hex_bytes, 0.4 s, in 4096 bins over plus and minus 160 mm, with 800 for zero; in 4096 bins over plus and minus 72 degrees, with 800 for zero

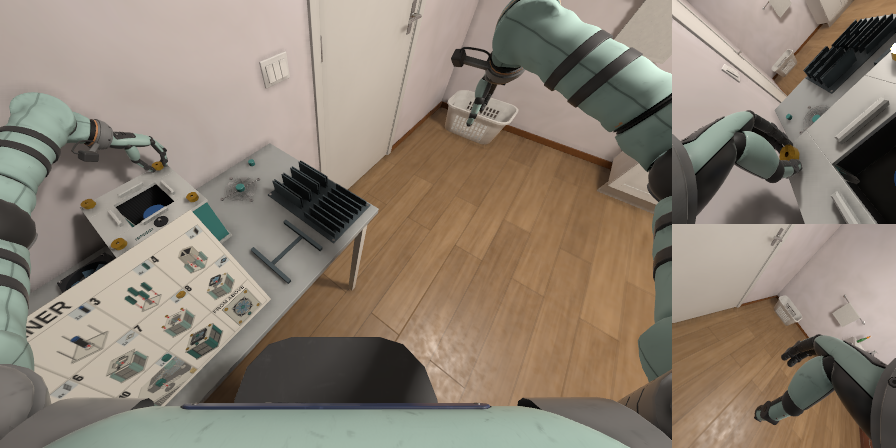R 322 296 517, 0 100 -3, 54 3 84, 69, tips 12 -2 104, 18 80 105, 3 80 105. L -489 431 492, 1 100 0, -61 0 -79, 18, tips 14 -24 104, 17 -54 106, 4 -55 105. Base. Head 0 52. Camera 621, 0 82 57, 100 0 0

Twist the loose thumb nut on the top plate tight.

8027FC7FE8008008002618008008008008008008008008008018028028007F9809C5F7E28F684D80772C84B7F47A081A800800800800800
